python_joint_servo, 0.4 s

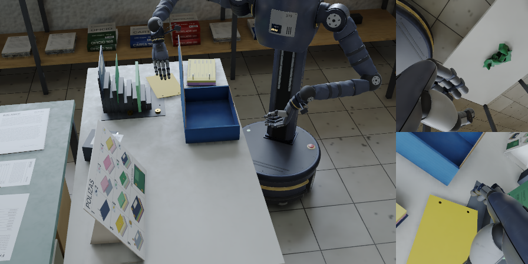R joints 57 102 -75 104 123 -44 -44, 399 -471 885, -5 9 -100, 85 53 1, 96, tips 15 -36 106, 22 130 107, 4 131 108, -13 131 105, -31 125 83. L joints 8 42 -47 118 49 -52 157, 389 42 737, 33 -92 -21, 7 -20 98, 24, tips 15 -28 124, 21 -66 125, 4 -66 125, -12 -67 122, -28 -69 109. Torso joints 643. Base. Camera 2092 494 2046, -71 -34 -62, -42 91 -2
right.servo_j([0.998, 1.776, -1.307, 1.821, 2.150, -0.773, -0.773])
right.gripper.move(0.096)
right.move_thumb(0.015, -0.036, 0.106)
right.move_index(0.022, 0.130, 0.107)
right.move_middle(0.004, 0.131, 0.108)
right.move_ring(-0.013, 0.131, 0.105)
right.move_little(-0.031, 0.125, 0.083)
left.servo_j([0.144, 0.731, -0.813, 2.066, 0.847, -0.911, 2.742])
left.gripper.move(0.024)
left.move_thumb(0.015, -0.028, 0.124)
left.move_index(0.021, -0.066, 0.125)
left.move_middle(0.004, -0.066, 0.125)
left.move_ring(-0.012, -0.067, 0.122)
left.move_little(-0.028, -0.069, 0.109)
torso.move(0.643)
base.move(0.000, 0.000, 0.000)

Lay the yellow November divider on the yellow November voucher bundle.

right.servo_j([1.004, 1.671, -1.326, 1.715, 2.204, -0.864, -1.027])
right.move_middle(0.003, 0.131, 0.108)
right.move_ring(-0.013, 0.131, 0.104)
right.move_little(-0.030, 0.125, 0.083)
left.servo_j([0.143, 0.732, -0.813, 2.067, 0.847, -0.911, 2.742])
left.move_thumb(0.015, -0.027, 0.124)
